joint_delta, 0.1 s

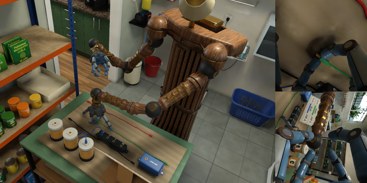R joints 91 29 -52 124 108 -97 2, 504 -340 376, 38 88 -28, 73 -10 68, 56, tips 0 -38 178, 37 0 179, 0 38 179, -37 0 178. L joints -9 61 -78 65 59 -87 84, 628 -245 19, 0 0 -100, -98 -22 0, 8, tips 0 12 162, 132 0 169, 0 -15 162, -138 0 164. Torso joints 440. Base. Camera 1339 731 1364, -58 -50 -65, -71 69 11

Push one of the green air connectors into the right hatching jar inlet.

R500500500501500500500501t500500500i500500500m500500500r500500500 L504507507516503482507492t500493495i497500502m500511493r508500505 B500500500
